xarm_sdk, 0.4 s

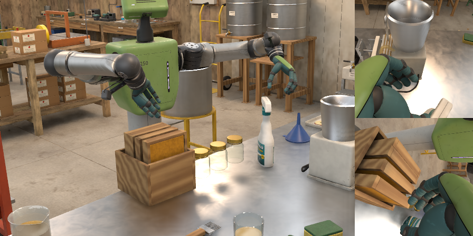R 542 -254 1177, 21 54 -81, -97 19 -13, 33, tips 15 23 124, 21 71 126, 4 71 126, -12 72 122, -28 74 109. L 501 332 1160, 16 -59 -79, -90 -42 13, 55, tips 15 -12 125, 21 -81 126, 4 -82 125, -13 -84 122, -28 -86 110. Camera 1857 -992 1626, -81 51 -30, 54 84 -4
right.set_servo_cartesian([542.4, -253.8, 1177.4, -171.1, 34.5, -96.2])
right.set_gripper_position(294)
right.move_thumb(15.0, 22.7, 124.5)
right.move_index(21.1, 70.8, 125.6)
right.move_middle(4.1, 71.1, 125.6)
right.move_ring(-12.4, 71.5, 121.9)
right.move_little(-27.6, 73.5, 109.2)
left.set_servo_cartesian([501.2, 331.9, 1160.2, 170.4, -36.5, -59.0])
left.set_gripper_position(485)
left.move_thumb(15.3, -11.7, 124.8)
left.move_index(21.1, -80.9, 125.6)
left.move_middle(3.7, -81.9, 125.2)
left.move_ring(-12.8, -84.5, 121.7)
left.move_little(-27.8, -85.7, 109.5)

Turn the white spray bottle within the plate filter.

right.set_servo_cartesian([542.4, -253.7, 1177.1, -171.1, 34.5, -96.2])
right.set_gripper_position(295)
right.move_thumb(15.0, 22.0, 124.5)
right.move_index(20.4, 70.6, 125.5)
right.move_middle(4.1, 71.0, 125.7)
right.move_ring(-12.3, 71.8, 122.0)
right.move_little(-27.6, 73.7, 109.2)
left.set_servo_cartesian([483.3, 308.5, 1166.3, 174.2, -29.1, -45.3])
left.set_gripper_position(513)
left.move_thumb(15.5, -10.1, 124.8)
left.move_index(20.9, -83.1, 125.7)
left.move_middle(3.7, -83.3, 125.2)
left.move_ring(-12.8, -84.3, 121.7)
left.move_little(-27.8, -85.8, 109.5)
